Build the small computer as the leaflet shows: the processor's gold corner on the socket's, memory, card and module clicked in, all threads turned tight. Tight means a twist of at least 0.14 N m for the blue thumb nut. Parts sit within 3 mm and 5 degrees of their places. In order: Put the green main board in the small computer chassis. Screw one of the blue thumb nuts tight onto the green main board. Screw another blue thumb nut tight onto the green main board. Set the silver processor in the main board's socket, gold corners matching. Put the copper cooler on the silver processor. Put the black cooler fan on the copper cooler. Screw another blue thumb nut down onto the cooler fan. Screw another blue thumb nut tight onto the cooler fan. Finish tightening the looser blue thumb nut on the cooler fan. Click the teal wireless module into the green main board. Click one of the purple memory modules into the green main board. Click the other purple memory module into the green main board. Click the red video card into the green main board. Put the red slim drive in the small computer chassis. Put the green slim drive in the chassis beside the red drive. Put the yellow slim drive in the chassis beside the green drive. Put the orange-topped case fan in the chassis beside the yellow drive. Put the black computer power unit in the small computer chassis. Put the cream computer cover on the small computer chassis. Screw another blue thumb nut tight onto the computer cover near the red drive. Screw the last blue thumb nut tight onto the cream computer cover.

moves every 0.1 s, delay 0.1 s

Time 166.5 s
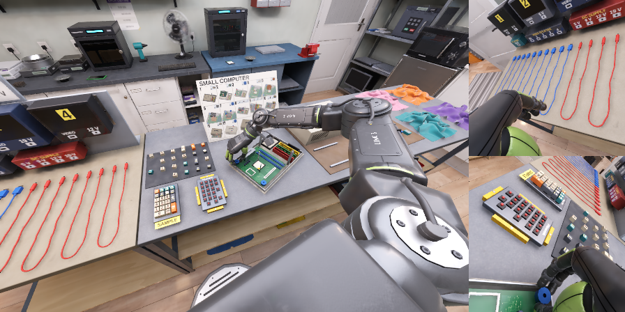C548 R502631359501600499408500460020t514529625i523565625m506564625r490543556l478542551e575555331 L356584244500600500589500455096t515512623i521394624m504394625r487393622l472396602e384578169 E472548

R500499499500455500500t500498500m500503500r500499502l500499501
R500499499500453500500t501498500l500500503
R501499498500454500500i500501500r500498506l500499503
R501499499500454499500r500499504
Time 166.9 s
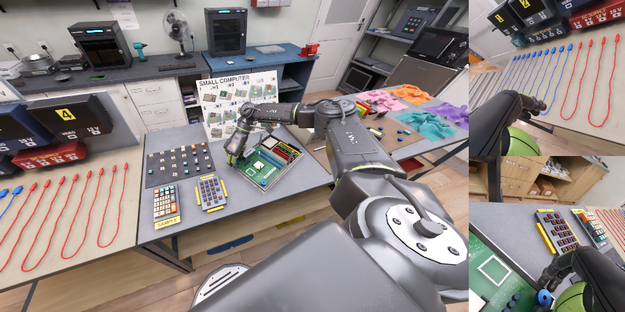C548 R502631359500600500454500411025t514527625i524566625m506568625r490542558l478541553e558558335 L356584244500600500589500455096t515512623i521394624m504394625r487393622l472396602e384578168 E472548

R502499499501453499500l501497504
R502498499501454500500i500501500r500500502
R502499500500454499500e468493500
R501499500501453499500r500500502l500500502
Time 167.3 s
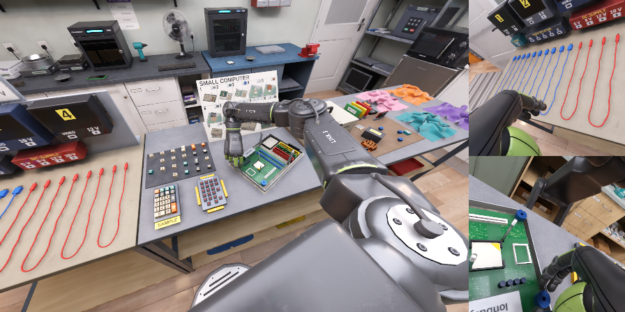C548 R503631358500600499523500403026t515526625i524567625m506568625r490541562l479538557e543557336 L356584243500600500589500455096t515512623i521394624m504394625r487393622l472396602e384578168 E472548

R501499500501453499500r500500502
R502499500500453499500
R502499501500456500500r500500502
R502499500500462500500
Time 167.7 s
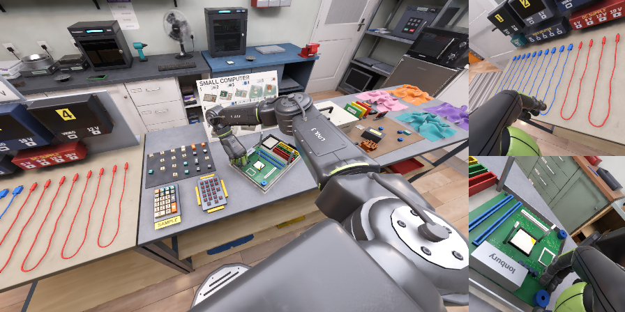C548 R503631359500600499581499442027t515526625i524568625m506568625r490541564l478539559e538553336 L356584243501600500589500455096t515512623i521394624m504394625r487393622l472396602e384578169 E472548

R502499500500474500500r500499501l500500501
R501499500501489500500
hold
R502499500500500500500
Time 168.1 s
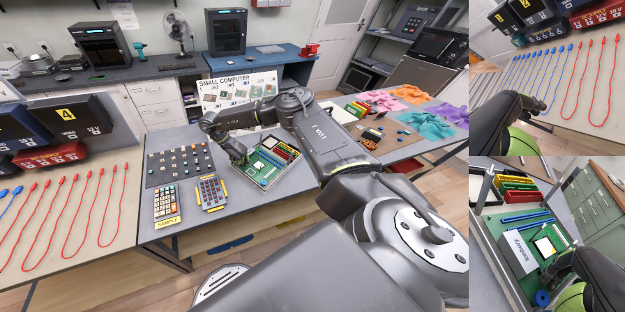C548 R503630359500600500596500470027t515526625i524568625m506568625r490540566l478539559e538551337 L356584244500600500589500455096t515512623i521394624m504394625r487393622l472396602e384578169 E472548

hold
R501499499
hold
hold
R501500499
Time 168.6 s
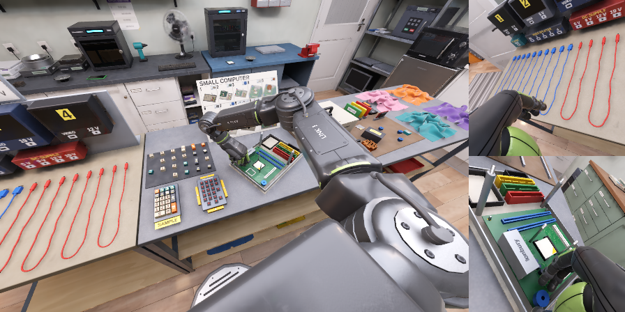C548 R503630359500600500595500470027t515526625i524568625m506568625r490540566l478539559e538551337 L356584244500600500589500455096t515512623i521394624m504394625r487393622l472396602e384578169 E472548

hold
hold
hold
R501499499500501500500t500506500i500496500m501495500
hold
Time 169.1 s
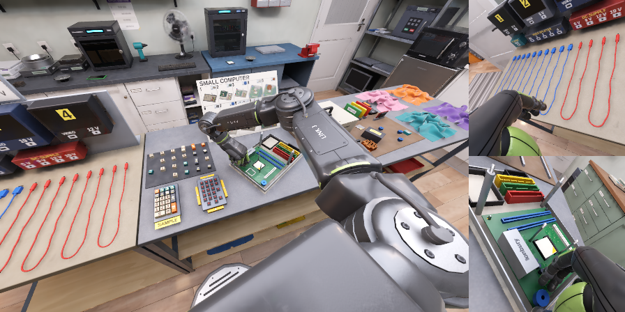C548 R503631359501600500595499470025t515527625i524567625m506567625r490540566l478539559e538551336 L356584244500600500589500455096t515512623i521394624m504394625r487393622l472396602e384578169 E472548

R501499500500501500500t500501500i500496500m500495500
R502499500500502500500i500496500m500495500
Ri500496500m500495500
R502499499500501501500i500496500m500495500
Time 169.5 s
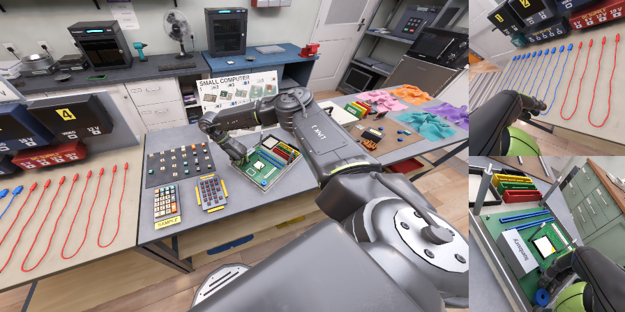C548 R503631359501600500595499468018t515527625i524561625m507560625r490540566l478539559e538552336 L356584244501600500589500455096t515512623i521394624m504394625r487393622l472396602e384578169 E472548

R501500499500501501500i500495500m500495500
R501499500500503500500i500495500m500494500
R501499500500513500500t500506499i500499500m500498499
R500500499500524500500t501513497i499497498m499496497r500501498l501501498
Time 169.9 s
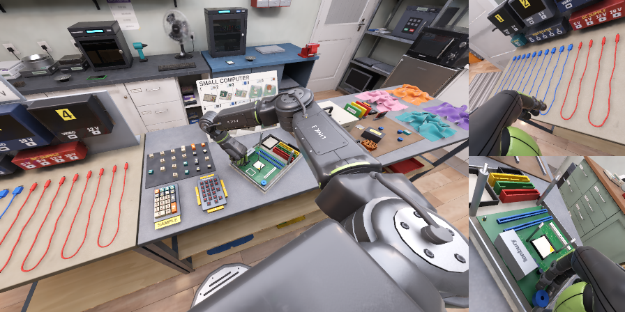C548 R503630359500600500591500459015t514527625i524558626m507556626r490540566l478539559e538552337 L356584244500600500589500455096t515512623i521394624m504394625r487393622l472396602e384578169 E472548

R500500499500535500500t502520495i498494497m499494496r500500497
R501500499500542500500t503519494i498492497m499493496l501501497
R501499499500545500500i498490497m500492497r500500497
R501499498500546501500r500500497l500500498
